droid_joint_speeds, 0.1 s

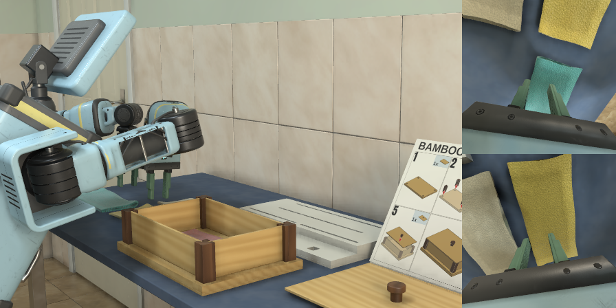R joints 135 -3 -96 73 -73 89 -16, 499 79 69, -9 -1 -100, -100 -1 9, 37. L joints 127 53 -85 104 97 -99 -38, 503 280 71, -8 0 -100, -100 0 8, 36. Torso joints 295. Base. Camera -408 -1571 503, 57 81 -17, 82 -58 -2

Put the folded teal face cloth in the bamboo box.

[0.00, -0.02, 0.00, -0.02, 0.00, 0.01, 0.00, 0.66, 0.00, 0.02, 0.00, 0.00, 0.00, 0.01, -0.02, 0.67, 0.000, 0.000, 0.168, 0.00]
